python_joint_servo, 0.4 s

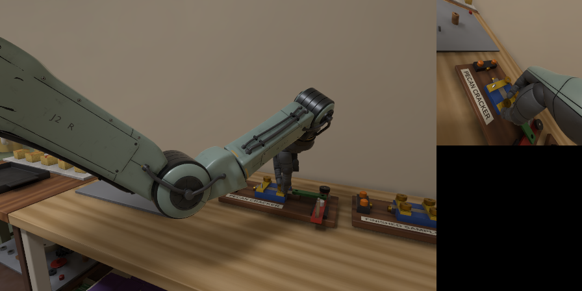R joints 35 44 72 33 -97 -54, 697 -286 73, 0 0 -100, 87 49 0, 14, tips 19 32 148, 20 80 150, 9 52 83, -13 50 75. Torso joints 577. Base. Camera -17 -432 362, 87 43 -24, 44 -90 0
arm.servo_j([0.609, 0.768, 1.261, 0.574, -1.687, -0.949])
arm.gripper.move(0.014)
arm.move_thumb(0.019, 0.032, 0.148)
arm.move_index(0.020, 0.080, 0.150)
arm.move_middle(0.009, 0.052, 0.083)
arm.move_ring(-0.013, 0.050, 0.075)
torso.move(0.577)
base.move(0.000, 0.000, 0.000)

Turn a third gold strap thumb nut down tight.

arm.servo_j([0.604, 0.749, 1.298, 0.574, -1.699, -0.935])
arm.move_thumb(0.020, 0.032, 0.148)
arm.move_middle(0.008, 0.051, 0.088)
arm.move_ring(-0.013, 0.048, 0.080)
